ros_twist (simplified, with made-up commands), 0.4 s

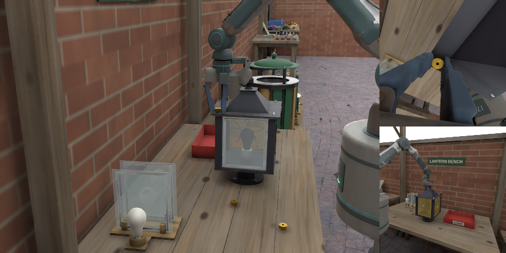R 593 -140 305, 0 1 -100, -90 -44 0, 22. Base. Camera 166 1273 684, 35 -89 -29, -93 -36 -1

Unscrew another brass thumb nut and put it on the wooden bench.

twist: {linear: {x: 0.009, y: -0.011, z: 0.000}, angular: {x: -0.02, y: -0.02, z: 1.22}}
gripper: {position: 0.032}
cmd_vel: {linear: {x: 0.000, y: 0.000}, angular: {z: 0.000}}
